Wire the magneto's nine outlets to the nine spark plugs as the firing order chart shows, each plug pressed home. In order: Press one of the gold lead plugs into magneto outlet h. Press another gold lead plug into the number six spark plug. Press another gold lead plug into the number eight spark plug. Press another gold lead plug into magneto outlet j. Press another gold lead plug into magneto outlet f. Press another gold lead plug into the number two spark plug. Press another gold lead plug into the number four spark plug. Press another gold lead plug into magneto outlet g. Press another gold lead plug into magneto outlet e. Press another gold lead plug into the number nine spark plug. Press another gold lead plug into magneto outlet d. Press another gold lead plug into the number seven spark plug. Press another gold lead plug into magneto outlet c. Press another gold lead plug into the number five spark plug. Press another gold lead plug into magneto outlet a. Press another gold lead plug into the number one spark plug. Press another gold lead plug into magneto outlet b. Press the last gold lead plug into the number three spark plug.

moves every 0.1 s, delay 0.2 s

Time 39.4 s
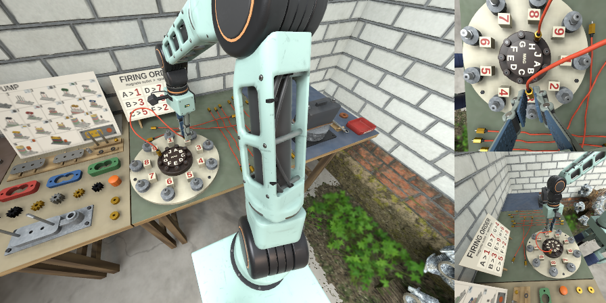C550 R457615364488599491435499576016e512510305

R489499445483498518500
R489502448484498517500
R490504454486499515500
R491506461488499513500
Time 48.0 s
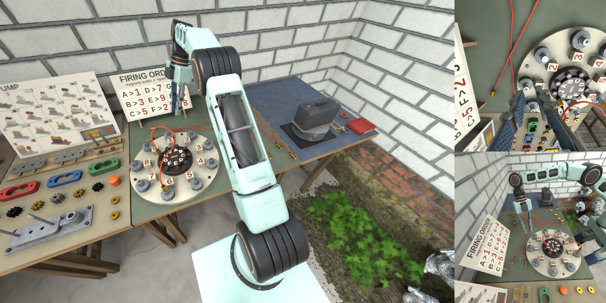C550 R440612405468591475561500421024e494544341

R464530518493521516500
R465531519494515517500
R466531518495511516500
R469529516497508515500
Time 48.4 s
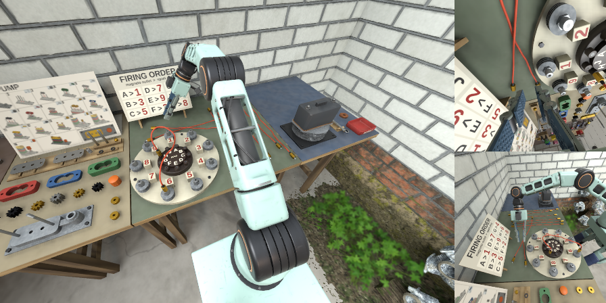C550 R425624413441578479533499406024e497552347

R474526513498506512500
R479523510499505509500
R483519506500503507500
R488515503500502505500
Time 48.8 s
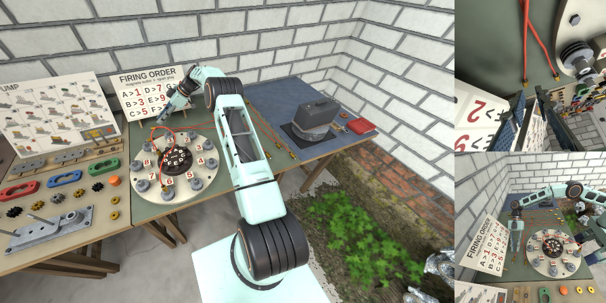C550 R413635419426565482523499403024e496566353

R493510502
R497505501
hold
hold
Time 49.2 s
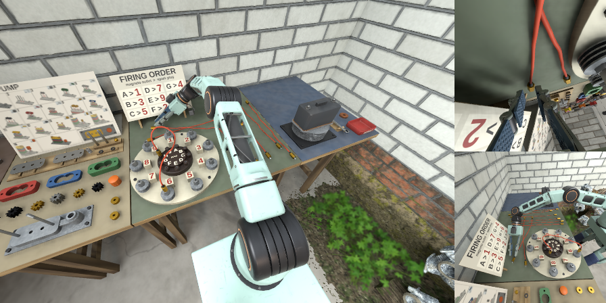C550 R410640420423562483522500402024e496571354

R501499500500501500500
R502498499500503500500
R504497498500505501500
R505497497500505500500
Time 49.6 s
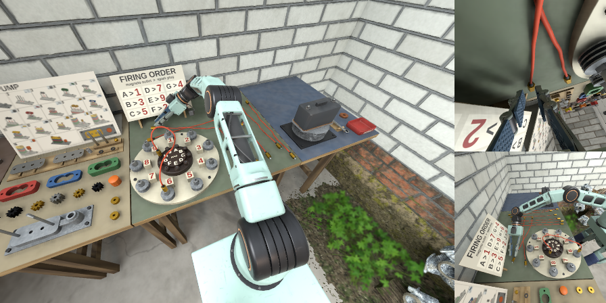C550 R410640419423562485520500402024e497568354

R505498498500505500500
R504499497500505500500
R505501497500505500500
R502502498500504500500
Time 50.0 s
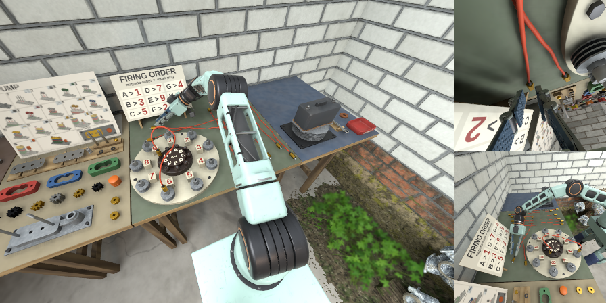C550 R412639418422561491512500401024e500560352

R498503499
R495504499
R495504500
R496504500
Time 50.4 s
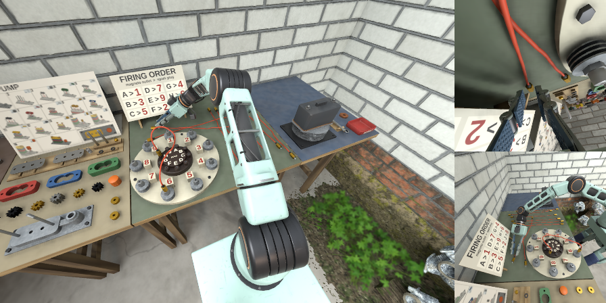C550 R411640418421561494508500400024e500558351

R496504500
R495503500
R495503499
R495503499
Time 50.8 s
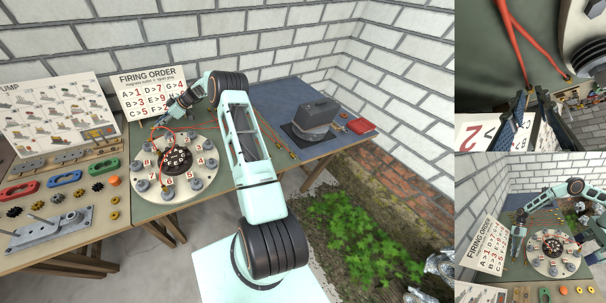C550 R409642418421561493508500400024e499560352

R495503499
R495503500
R496504500
R497504500
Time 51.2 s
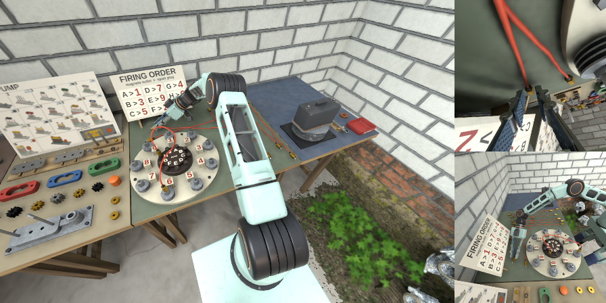C550 R407643417421561493508500400024e498561352

R497504500
R498503500
R499503500
R500500500
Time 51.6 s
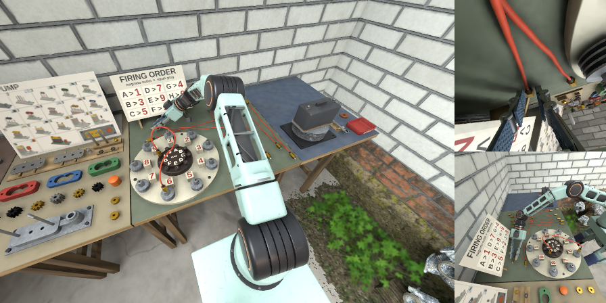C550 R406644417421561493508500400024e497562352

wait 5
R500502500
R500503500
hold
R500503500500500500476
hold
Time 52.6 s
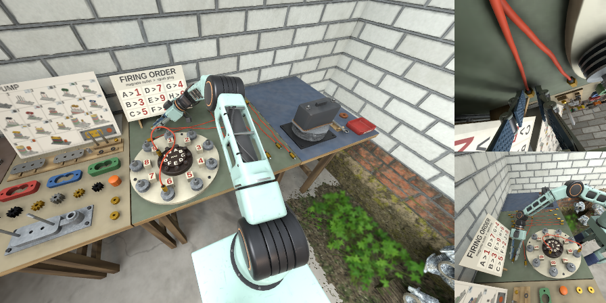C550 R406644417421561494508500400024e497562352

hold
hold
hold
hold
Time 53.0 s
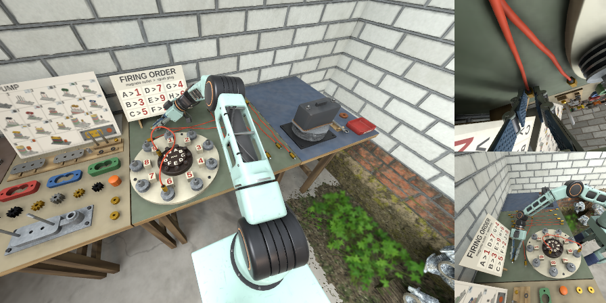C550 R406644417421561494508500400016e497563352

hold
hold
R500492498500499498500
R499482493500497496500
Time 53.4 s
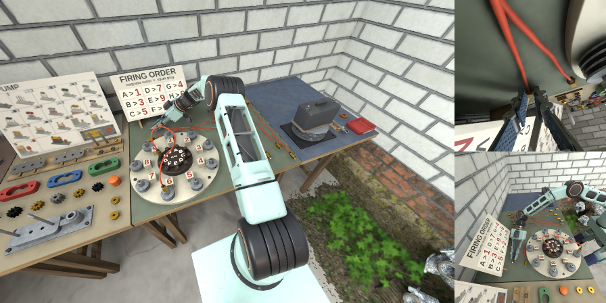C550 R406644417421561494508500400016e497563352

R499473484501494492500
R499472476501491487500
R498472468503488483500
R497474462504486481500
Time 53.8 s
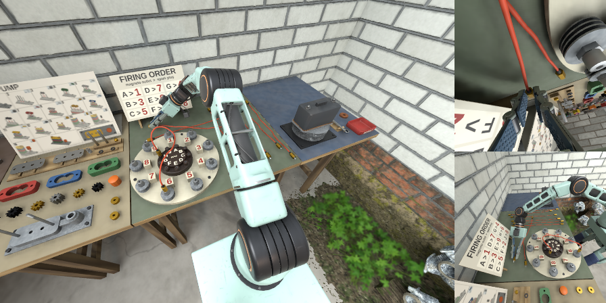C550 R406635411429570488516500401016e493554347

R497476460505485480500
R497478460506484479500
R496480460508484479500
R496482460510484480500
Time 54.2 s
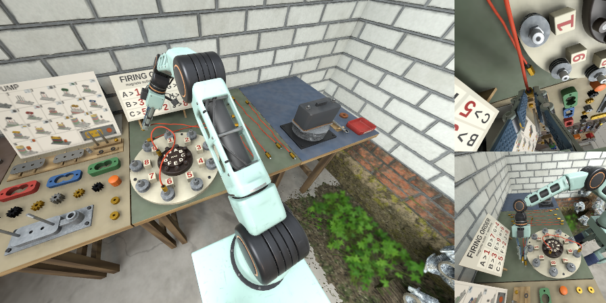C550 R405624394456588482538500407016e482543335

R496484460511484480500
R496487461512485480500
R496489461513485480500
R497491461515485481500
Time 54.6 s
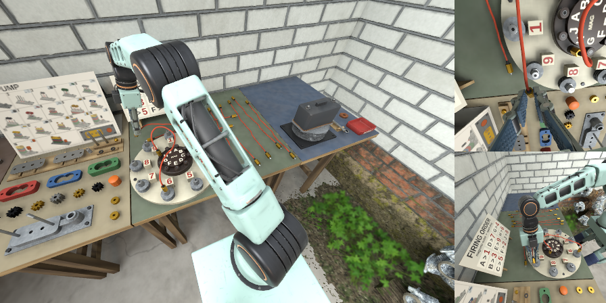C550 R403617377487599491558500419016e471535319

R497492463516485482500
R497494465517485482500
R497497467518486483500
R497501471517487485500
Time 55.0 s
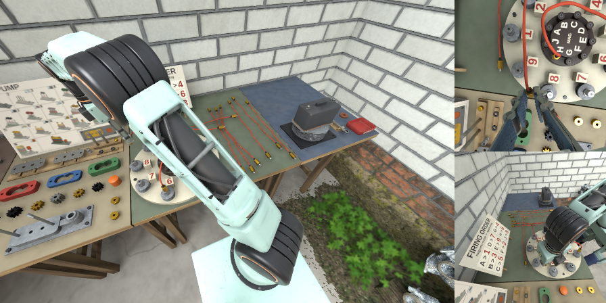C550 R402614360514598516575500434016e463530300

R497503476516489488500
R498506481515491490500
R499509486513492492500
R500511491510494494500
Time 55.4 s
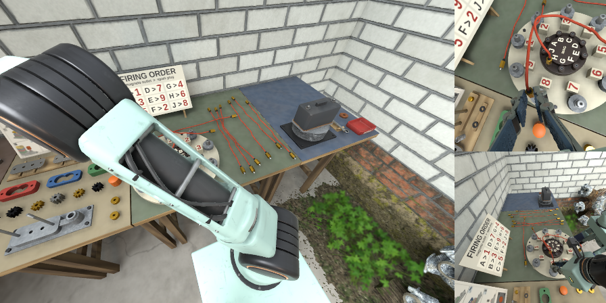C550 R401615350527586543585500447016e458529285

R500512495506496496500
R501512498503498498500
R501508500502499499500
hold
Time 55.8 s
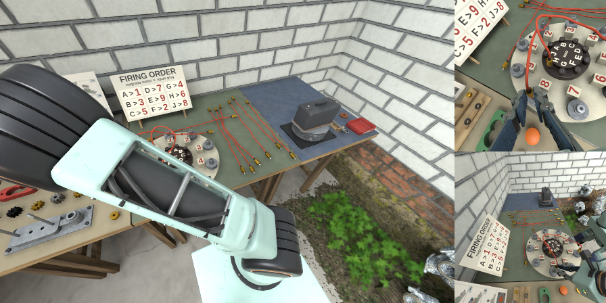C550 R401620347529579553588499453016e456530280

hold
R500500500
R500501500
R502505500
R505508500500500501500
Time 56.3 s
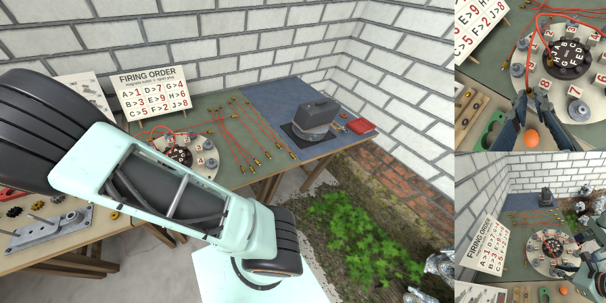C550 R401621347529579555588499453016e455531279

R504508500
R501506500
R500506500
R500506500
